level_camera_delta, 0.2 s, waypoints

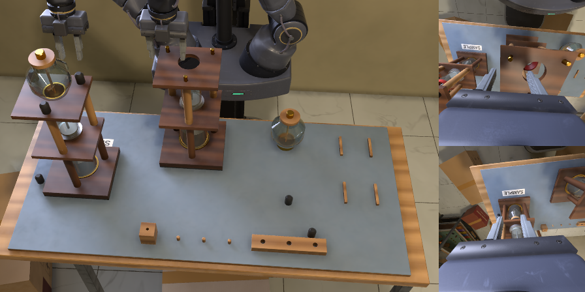R -410 961 1036, -2 97 -26, 100 0 -8, 38. L -136 897 969, -1 100 0, 100 1 -8, 67. Base. Camera 1280, 0 80 60, 100 0 0

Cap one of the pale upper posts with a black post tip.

R500500500500499501500 L580470490500499499500 B500501500
